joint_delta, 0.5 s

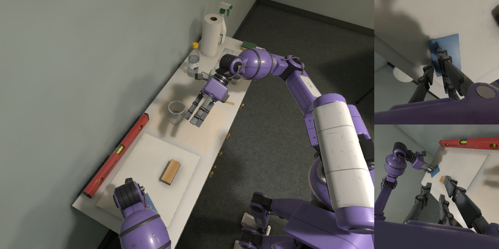R joints 79 82 -26 114 -62 57 37, 585 -75 243, 20 80 -56, 28 -60 -75, 28. L joints 82 70 -38 92 -102 98 5, 637 287 28, 0 0 -100, -53 -85 0, 15. Torso joints 318. Camera 439 384 920, 20 -52 -83, -90 -43 5

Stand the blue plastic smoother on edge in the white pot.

R500501501500500500500500 L515504507504514516498492
